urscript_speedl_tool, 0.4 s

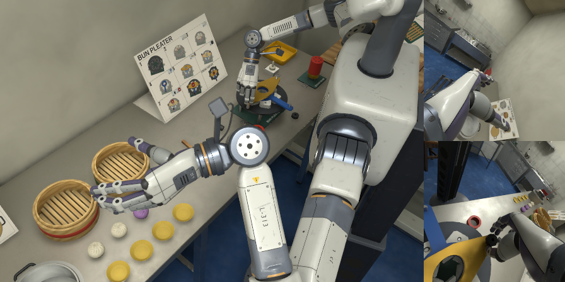R 195 1088 1231, -1 100 0, -17 0 -99, 34, tips 15 22 124, 23 71 126, 6 72 125, -10 40 66, -21 39 60. L -137 553 440, -90 22 37, 37 -4 93, 96, tips 15 12 123, 21 -106 124, 4 -106 125, -13 -107 122, -28 -104 102. Base. Camera 1220, 3 74 67, 100 -4 0

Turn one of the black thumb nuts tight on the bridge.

speedl(in_tool([0.002, -0.002, 0.000, -0.01, 0.01, -2.00]), a=5) # right
rq_move(165) # right
set_thumb([0.000, 0.000, 0.000]) # right
set_index([0.000, 0.000, 0.000]) # right
set_middle([0.000, 0.000, 0.000]) # right
set_ring([0.000, 0.000, 0.000]) # right
set_little([0.000, 0.000, 0.000]) # right
speedl(in_tool([0.000, 0.000, 0.000, 0.00, 0.00, 0.00]), a=5) # left
rq_move(0) # left
set_thumb([0.000, 0.000, 0.000]) # left
set_index([0.000, 0.000, 0.000]) # left
set_middle([0.000, 0.000, 0.000]) # left
set_ring([0.000, 0.000, 0.000]) # left
set_little([0.000, 0.000, 0.000]) # left
set_base([0.000, 0.000, 0.000])
